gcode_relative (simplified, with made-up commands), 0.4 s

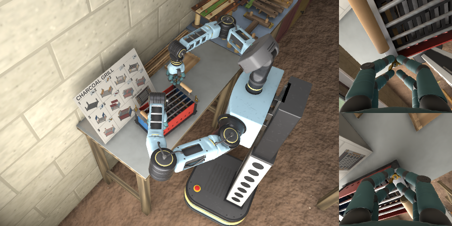R 449 -102 942, 0 0 -100, -71 -71 0, 3, tips 19 -10 131, 19 9 131, -19 10 131, -19 -9 131. L 388 205 941, 0 0 -100, -69 -73 0, 2, tips 19 10 131, 19 -9 131, -19 -10 131, -19 9 131. Base. Camera 27 850 2157, 24 -51 -83, -89 -46 3

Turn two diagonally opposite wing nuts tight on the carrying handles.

T1 G91 G1 X0.2 Y-0.2 Z1.3 A-0.1 B0.0 C-26.5 S3.2
T1 M100 (index) 0.0 1.0 -0.3
T1 M100 (ring) 0.0 -1.2 0.4
T2 G91 G1 X-0.5 Y0.2 Z2.4 A-0.4 B0.2 C-26.5 S2.7
T2 M100 (thumb) 0.1 -0.9 0.1
